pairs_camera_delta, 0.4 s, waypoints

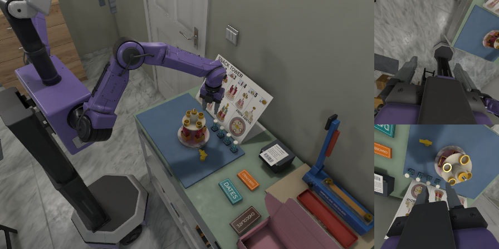R 106 -71 1114, 0 65 76, -91 -31 26, 44. L -368 -548 1142, 1 65 76, 67 56 -48, 94. Base. Camera 1056, 0 -65 -76

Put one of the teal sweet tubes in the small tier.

R: position x=+101 y=+87 z=+36 rotation rx=-0.2 ry=-11.8 rz=-14.4 | L: position x=+0 y=+0 z=+0 | base forward=+0 left=+0 turn_left=+0.0
